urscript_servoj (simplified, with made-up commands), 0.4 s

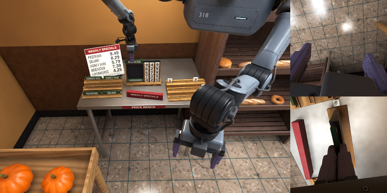R joints -41 96 -89 115 42 -15 -33, -132 -502 219, 0 0 -100, -94 -34 0, 7. L joints 38 -16 -19 75 -1 -115 26, 568 -3 391, 0 0 -100, 0 -100 0, 94. Torso joints 669. Base. Camera 852 -40 857, -69 -26 -68, -34 94 -2
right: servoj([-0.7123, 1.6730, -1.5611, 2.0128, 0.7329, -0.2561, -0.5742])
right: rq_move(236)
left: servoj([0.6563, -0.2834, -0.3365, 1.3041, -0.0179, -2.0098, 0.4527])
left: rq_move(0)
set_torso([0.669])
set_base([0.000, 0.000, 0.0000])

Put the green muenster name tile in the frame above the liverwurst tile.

right: servoj([-0.7113, 1.6720, -1.5597, 2.0109, 0.7293, -0.2564, -0.5722])
right: rq_move(193)
set_base([0.000, 0.000, -0.0003])
